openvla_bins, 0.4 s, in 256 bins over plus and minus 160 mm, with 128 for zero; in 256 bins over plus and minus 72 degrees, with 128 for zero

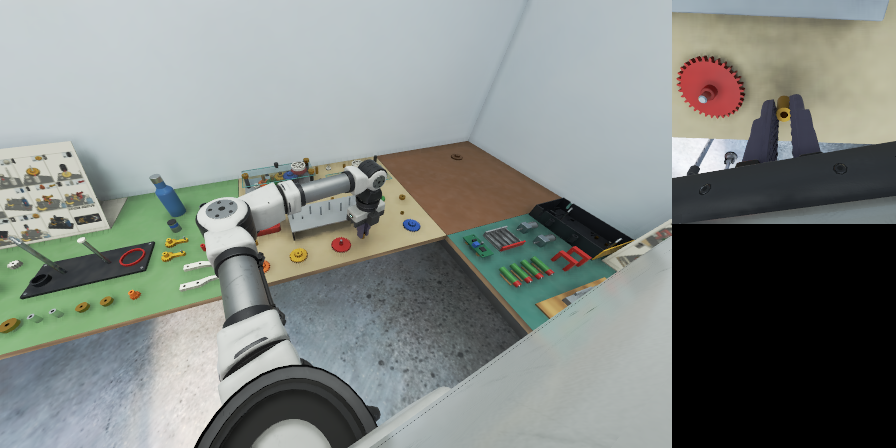R 90 29 746, -1 70 71, 84 -38 39, 13. Base. Camera 590, 0 -71 -71

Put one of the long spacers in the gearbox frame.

97 68 130 128 128 128 0 128 128 128
